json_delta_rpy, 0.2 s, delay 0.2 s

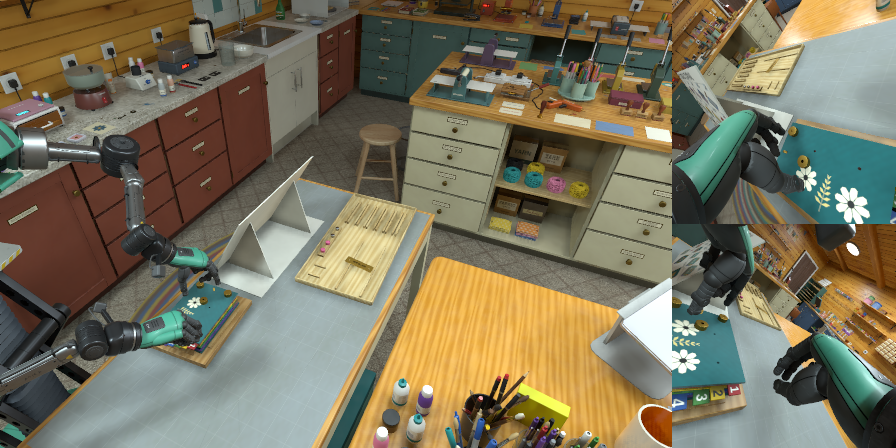R 551 10 132, 32 27 -91, 66 62 42, 3, tips 15 38 124, 23 56 126, 6 56 126, -10 40 66, -21 39 60. L 503 182 126, 1 1 -100, -79 -61 -1, 53, tips 15 -5 126, 17 -91 127, 4 -54 108, -10 -40 66, -22 -39 59. Base. Camera 988 -568 977, -12 78 -61, 99 17 1

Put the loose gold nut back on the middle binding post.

{"left": {"grip": 1.00, "middle": {"middle_x": 0.5, "middle_y": -4.9, "middle_z": -1.0}}}
